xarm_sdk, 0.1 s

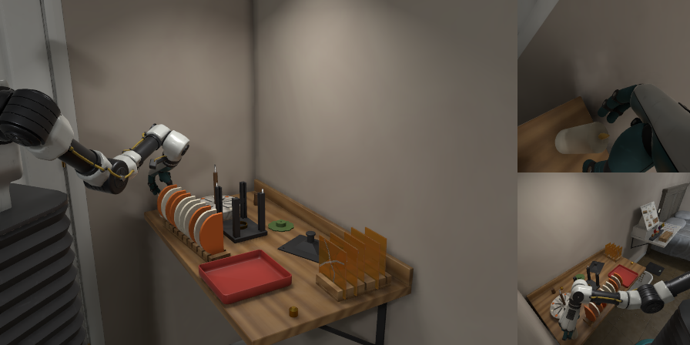R 628 -73 91, 20 -4 -98, 18 98 0, 58, tips 15 10 124, 24 83 126, 6 83 125, -10 40 66, -22 39 60. Base. Camera -708 -1027 666, 87 38 -30, 40 -92 -1
arm.set_servo_cartesian([628.5, -72.9, 90.8, -179.7, 12.0, 169.5])
arm.set_gripper_position(512)
arm.move_thumb(15.0, 10.2, 124.2)
arm.move_index(23.7, 83.1, 125.6)
arm.move_middle(6.0, 83.0, 125.2)
arm.move_ring(-10.0, 40.1, 66.4)
arm.move_little(-21.7, 39.3, 60.0)
base.move(0.0, 0.0, 0.0)

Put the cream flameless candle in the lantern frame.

arm.set_servo_cartesian([627.5, -73.0, 80.2, -179.8, 12.0, 169.6])
arm.set_gripper_position(516)
arm.move_thumb(15.2, 9.9, 124.2)
arm.move_index(23.8, 83.3, 125.6)
arm.move_middle(6.0, 82.7, 125.4)
arm.move_ring(-10.0, 40.2, 66.6)
arm.move_little(-21.5, 39.3, 60.1)
base.move(0.1, 0.0, 0.0)
